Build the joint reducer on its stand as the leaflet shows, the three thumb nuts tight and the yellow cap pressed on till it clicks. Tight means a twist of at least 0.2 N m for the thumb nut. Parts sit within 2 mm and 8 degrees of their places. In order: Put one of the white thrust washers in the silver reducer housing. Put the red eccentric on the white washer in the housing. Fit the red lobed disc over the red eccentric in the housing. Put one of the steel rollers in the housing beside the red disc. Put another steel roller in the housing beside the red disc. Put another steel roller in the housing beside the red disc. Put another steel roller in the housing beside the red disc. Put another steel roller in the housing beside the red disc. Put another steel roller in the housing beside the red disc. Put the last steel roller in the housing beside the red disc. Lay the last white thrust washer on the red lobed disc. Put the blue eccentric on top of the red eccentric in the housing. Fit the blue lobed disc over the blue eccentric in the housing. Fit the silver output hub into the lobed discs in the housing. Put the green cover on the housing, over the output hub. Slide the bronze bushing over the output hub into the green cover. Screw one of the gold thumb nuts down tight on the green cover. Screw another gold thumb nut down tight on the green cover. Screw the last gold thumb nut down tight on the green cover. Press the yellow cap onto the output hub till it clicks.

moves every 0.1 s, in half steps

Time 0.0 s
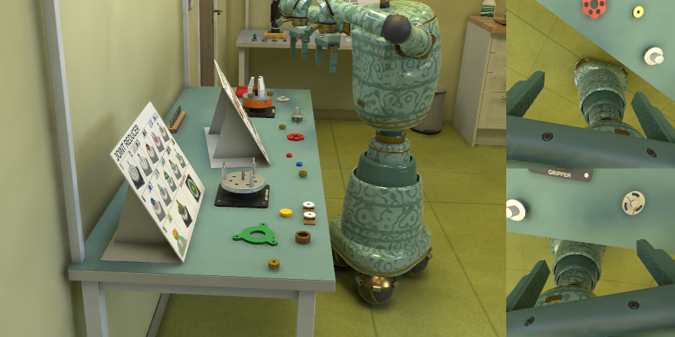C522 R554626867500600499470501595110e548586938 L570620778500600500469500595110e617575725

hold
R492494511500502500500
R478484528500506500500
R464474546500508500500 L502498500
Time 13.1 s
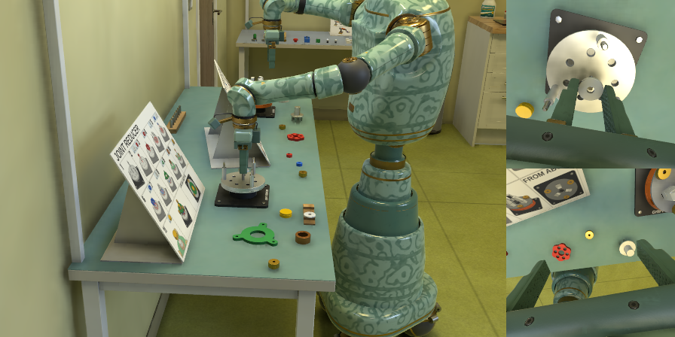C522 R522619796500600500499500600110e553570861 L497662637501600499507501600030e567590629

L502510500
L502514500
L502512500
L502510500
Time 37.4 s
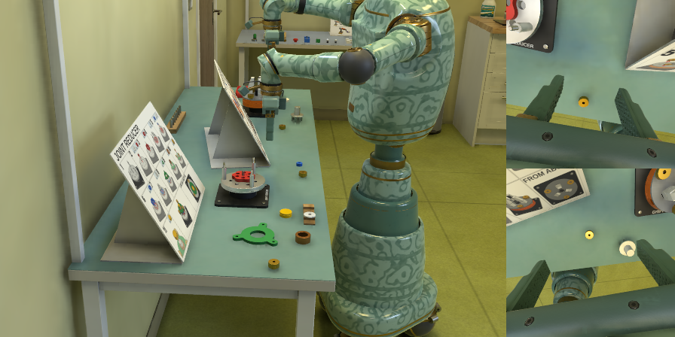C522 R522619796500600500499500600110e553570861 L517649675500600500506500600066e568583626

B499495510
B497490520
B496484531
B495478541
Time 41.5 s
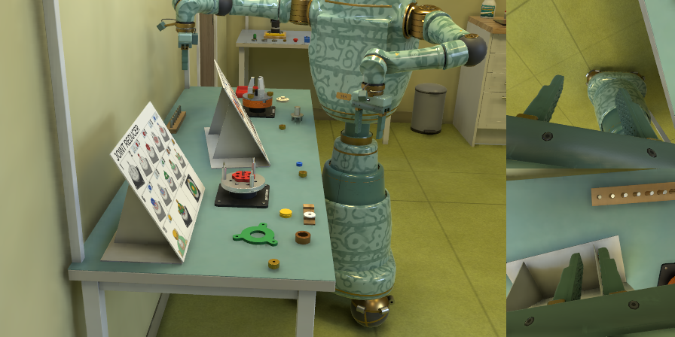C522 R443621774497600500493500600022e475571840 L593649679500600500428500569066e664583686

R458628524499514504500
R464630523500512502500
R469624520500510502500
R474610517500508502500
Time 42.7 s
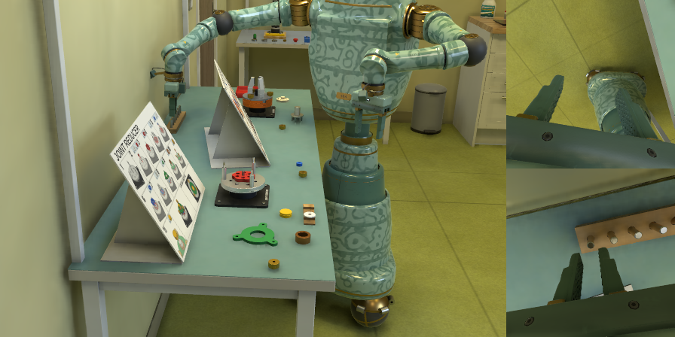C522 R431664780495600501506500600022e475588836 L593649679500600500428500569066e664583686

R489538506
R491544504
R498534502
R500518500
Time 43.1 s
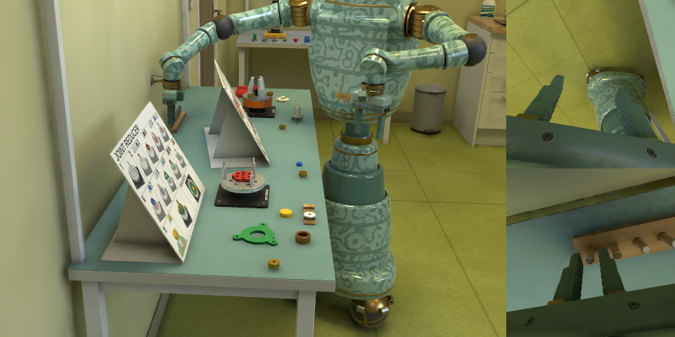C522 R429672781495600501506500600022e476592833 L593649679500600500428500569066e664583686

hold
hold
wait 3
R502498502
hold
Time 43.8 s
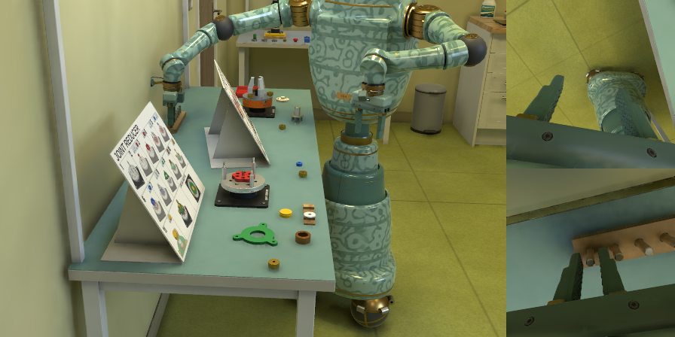C522 R429672781495600501506500600022e476592832 L593649679500600500428500569066e664583686

hold
hold
R500498500500500500479
hold
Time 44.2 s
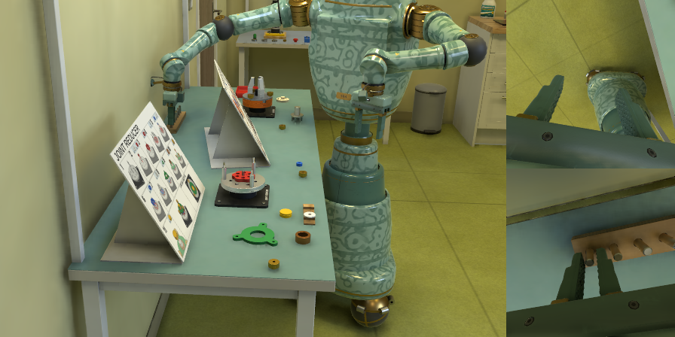C522 R429672781495600501506500600009e476592833 L593649679500600500428500569066e664583686

hold
hold
R502488500
R502468500
R503440496
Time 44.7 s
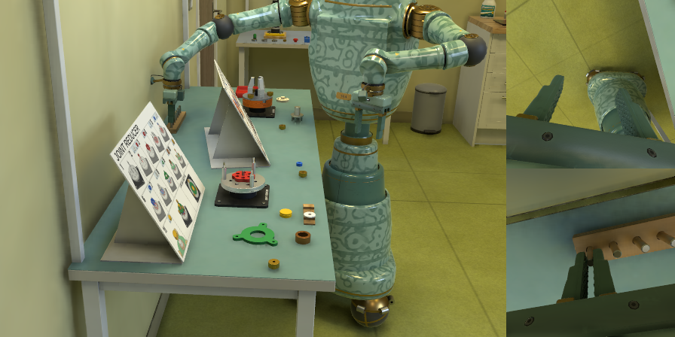C522 R429669781495600501506500600009e476590834 L593649679500600500428500569066e664583686

R506412489
R513392476
R522388462
R529388449500502500500
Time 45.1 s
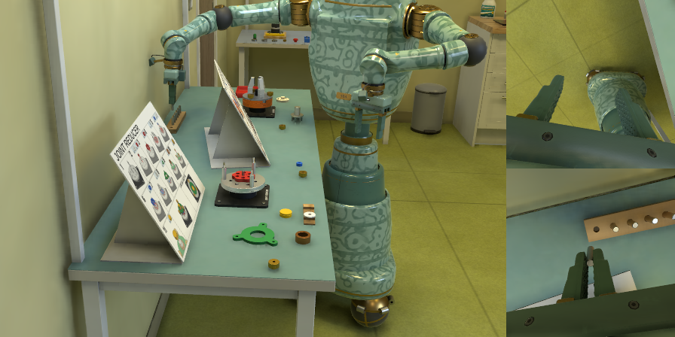C522 R432648776494600500506500600009e475582836 L593649679500600500428500569066e664583686

R532388445
R531390447
R529394449
R526404452
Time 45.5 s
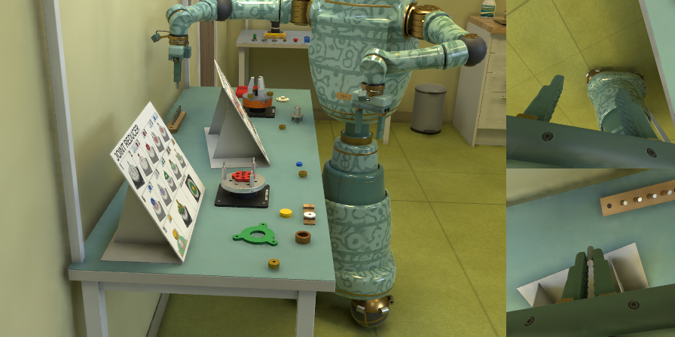C522 R439625765494600500507500600009e474572830 L593649679500600500428500569066e664583686

R522420462
R516440473
R510460482
R506476489
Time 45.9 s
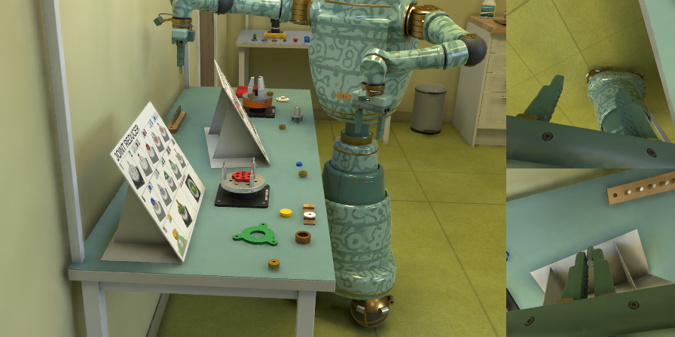C522 R442612759495600500507500600009e475566824 L593649679500600500428500569066e664583686

hold
hold
hold
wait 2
B501501500
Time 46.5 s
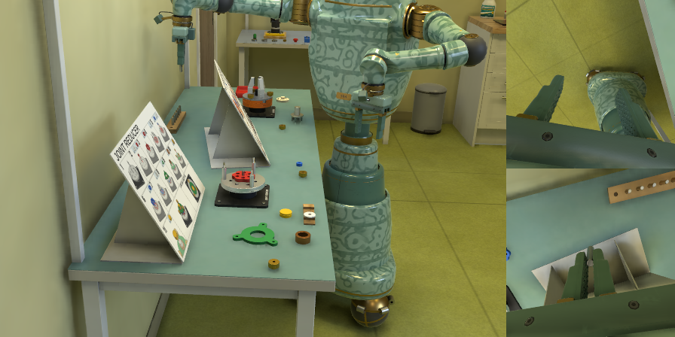C522 R443611758495600500507500600009e475565824 L593649679500600500428500569066e664583686

B504502500
B506503500
B509505500
B511507500
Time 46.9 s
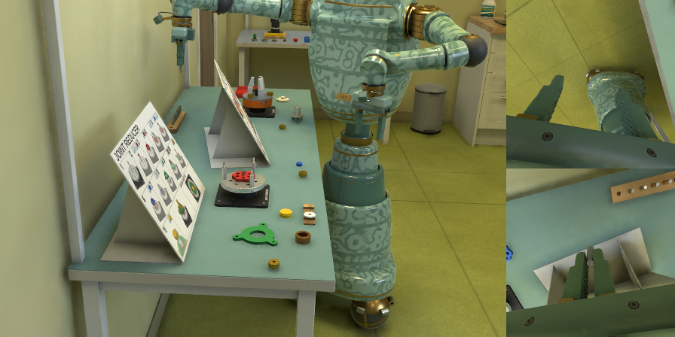C522 R442611756495600500507500600009e475565821 L592649676500600500428500569066e663583684

B514509500
B516510500
B518511500
B520512500
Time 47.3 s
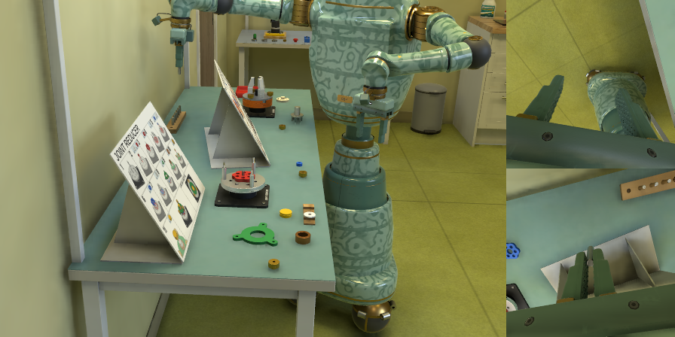C522 R442611748495600500507500600009e475565813 L592649668500600500428500569066e663583676

B522513500
B524514500
B525515500
B525515500
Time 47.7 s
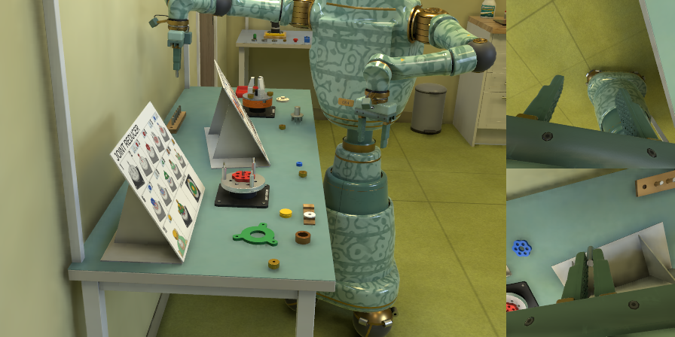C522 R441611736495600500507500600009e474565802 L591649657500600500428500569066e662583664

B526516500
B527516500
B527516500
B527516500
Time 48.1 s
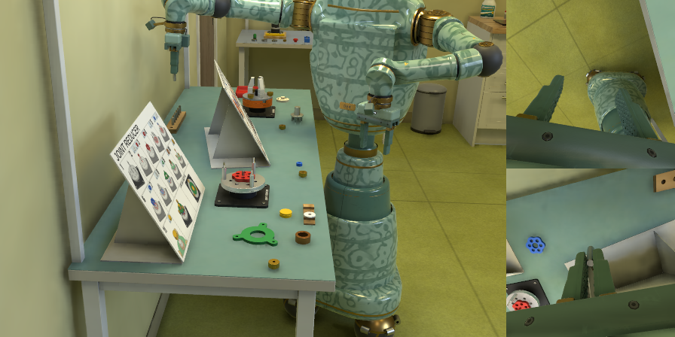C522 R440611723495600500507500600009e473565788 L590649644500600500428500569066e661583651

B526516500
B526516500
B525515499
B524514499
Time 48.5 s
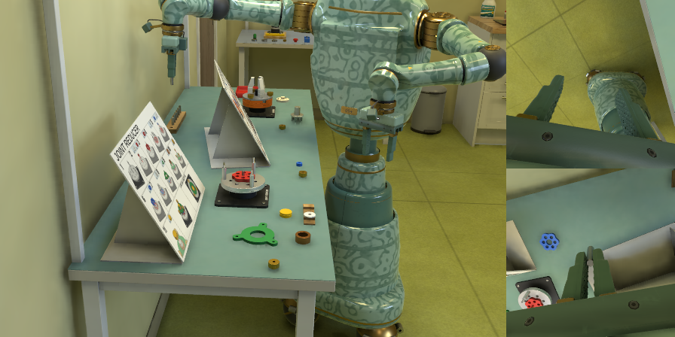C522 R440611710495600500507500600009e472565776 L590649631500600500428500570066e661583638

B522513500
B521513500
B519512500
B517510500
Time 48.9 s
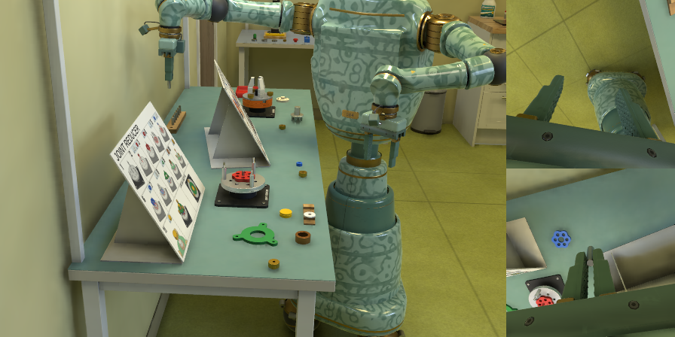C522 R439611700495600500507500600009e472565765 L589649620500600500428500570066e660583628

B515508500
B512507500
B509506500
B507505500
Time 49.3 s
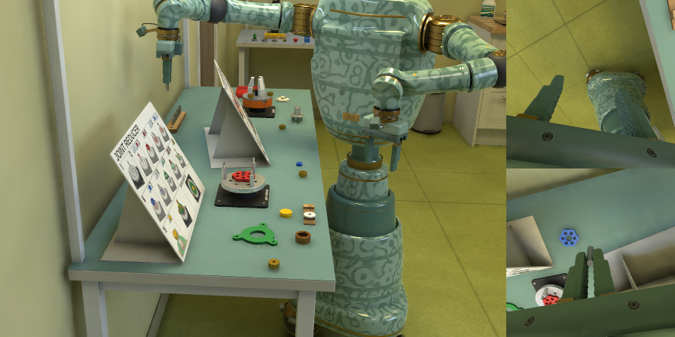C522 R438611694495600500507500600009e471565759 L588649614500600500428500570066e659583622

B505503500
hold
hold
hold
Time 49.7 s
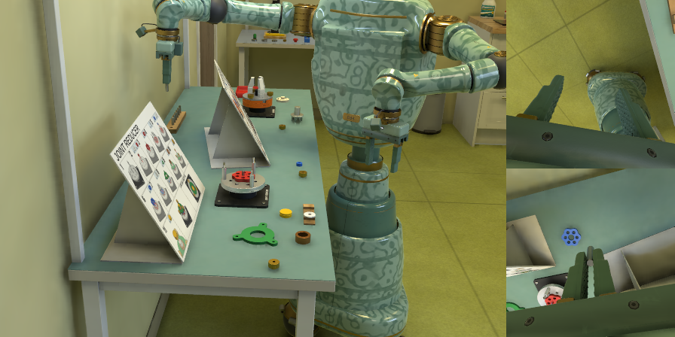C522 R438611692495600500507500600009e471565758 L588649613500600500428500570066e659583620

hold
hold
hold
hold
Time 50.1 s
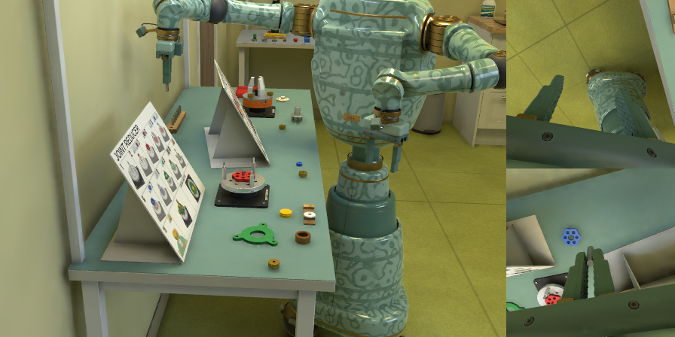C522 R438611692495600500507500600009e471565758 L588649613500600500428500570066e659583620

hold
R517510487
R536522473
R561538454
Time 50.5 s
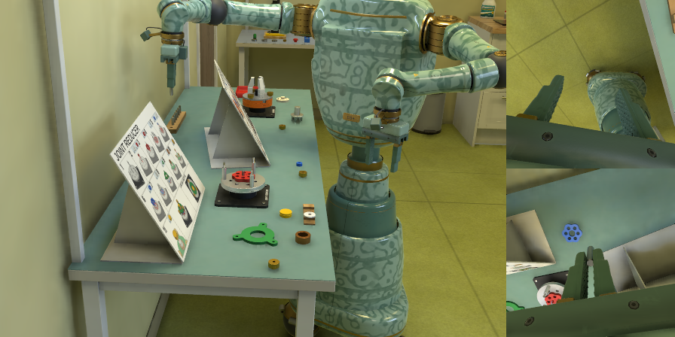C522 R443614689494600501507500600009e471567757 L588649613500600500428500570066e659583620

R578550441
R590558433
R592560429
R595562426
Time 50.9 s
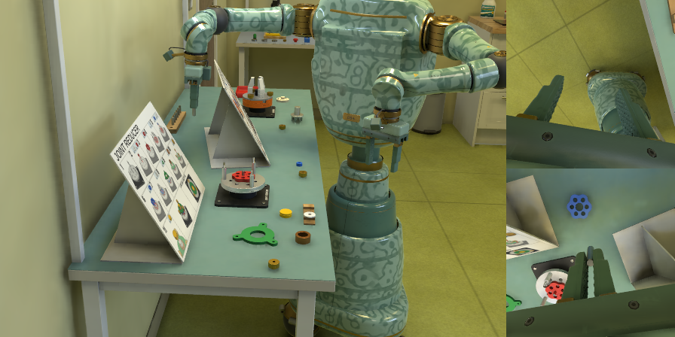C522 R462627674495600501507499600009e472573747 L588649613500600500428500570066e659583620

R595560428
R595560428
R595562428
R590562431e540546429
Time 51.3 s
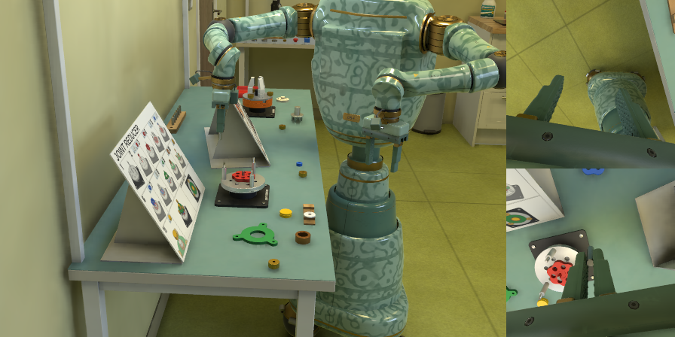C522 R482640659495600501507499600009e478580732 L588649613500600500428500570066e659583620

R587562435498498502500e545550432
R571558445e543542442
R553552460
R532542476
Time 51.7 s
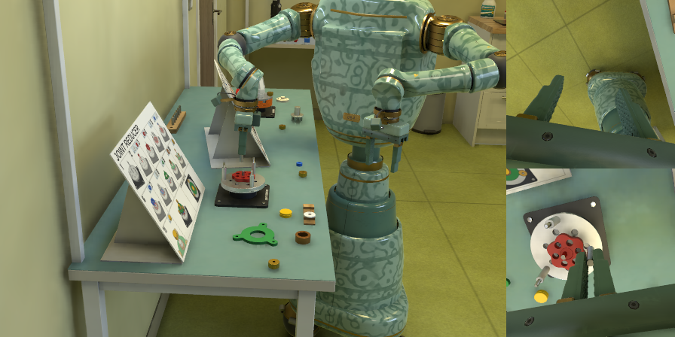C522 R497653648495600501507499600009e487589720 L588649613500600500428500570066e659583620

R515530489
R505516497
hold
hold
hold
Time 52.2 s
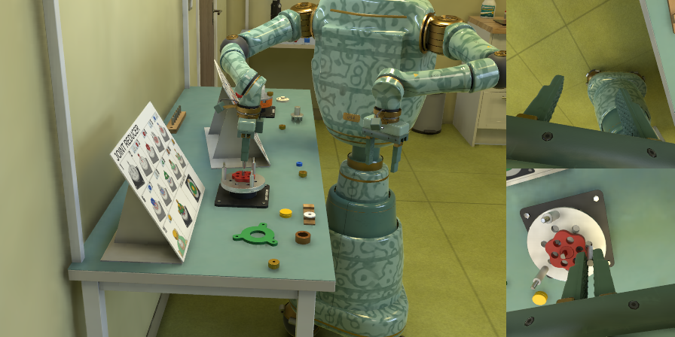C522 R498656647495600500507500600009e489591718 L588649613500600500428500570066e659583620

R500500498
R499500496498500498500
R499502496
R498504500
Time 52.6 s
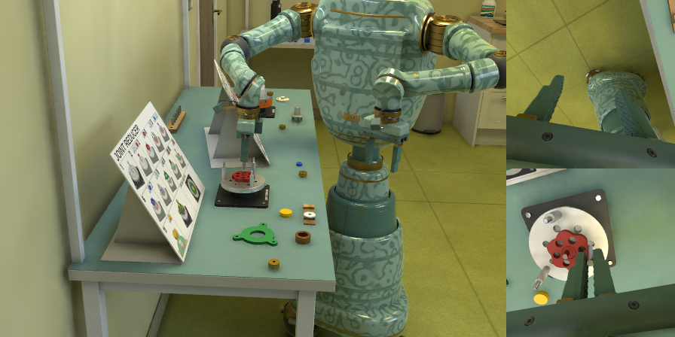C522 R497656646496600500507500600009e489592718 L588649613500600500428500570066e659583620

R502504500
R502504500
R502504500
R500504502
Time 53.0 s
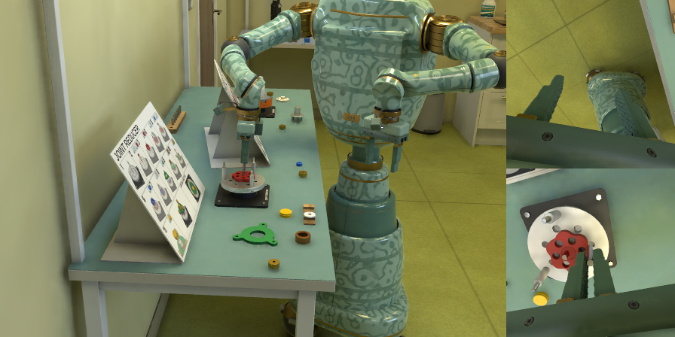C522 R498657646496600500507501600009e490592718 L588649613500600500428500570066e659583620

R500506502
R500508502
R502510500
R502510500
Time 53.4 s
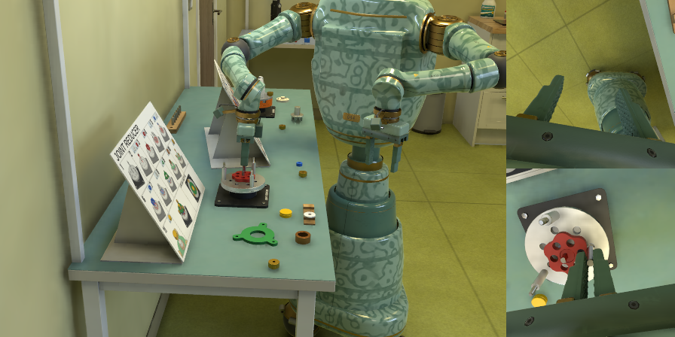C522 R498659646496600500507500600009e490593718 L588649613500600500428500570066e659583620

R500510500
R500510500
R500510502
R502512502
